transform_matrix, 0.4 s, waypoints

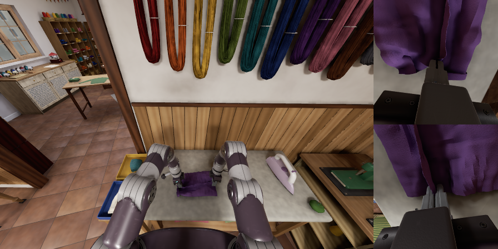R 474 -188 892, -19 7 -98, 98 0 -19, 6. L 459 54 892, -16 -17 -97, -99 0 16, 2. Base. Camera 43 11 1786, 78 0 -63, 0 -100 1
right matrix: 0.010 0.983 -0.185 0.474 0.998 0.003 0.070 -0.188 0.069 -0.185 -0.980 0.892; gripper: 0.006
left matrix: 0.029 -0.986 -0.161 0.459 -0.985 -0.001 -0.172 0.054 0.169 0.164 -0.972 0.892; gripper: 0.002
base: 0.000 0.000 0.000

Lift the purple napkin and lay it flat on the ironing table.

right matrix: 0.010 0.984 -0.178 0.480 0.998 0.002 0.068 -0.187 0.067 -0.178 -0.982 0.884; gripper: 0.003
left matrix: 0.029 -0.986 -0.163 0.464 -0.985 -0.001 -0.172 0.053 0.170 0.166 -0.971 0.884; gripper: 0.003
